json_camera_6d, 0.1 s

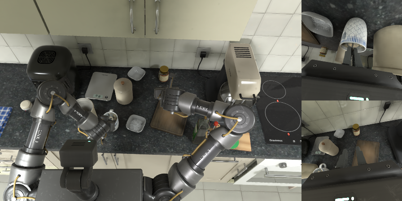R 67 -62 1129, -6 -28 96, 100 -5 5, 26. L -227 107 1244, 10 -16 98, -99 -14 8, 6. Base. Camera 1223, 2 -55 -84
{"right": {"position": [0.067, -0.062, 1.129], "rotation": [-0.030, -0.957, -0.287, 0.998, -0.046, 0.049], "gripper": 0.026}, "left": {"position": [-0.227, 0.107, 1.244], "rotation": [-0.128, 0.977, 0.169, -0.987, -0.143, 0.079], "gripper": 0.006}, "base": [0.000, 0.000, 0.000]}

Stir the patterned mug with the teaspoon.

{"right": {"position": [0.066, -0.063, 1.129], "rotation": [-0.031, -0.958, -0.286, 0.998, -0.047, 0.048], "gripper": 0.026}, "left": {"position": [-0.241, 0.090, 1.255], "rotation": [-0.127, 0.978, 0.166, -0.987, -0.141, 0.077], "gripper": 0.006}, "base": [0.000, 0.000, 0.000]}
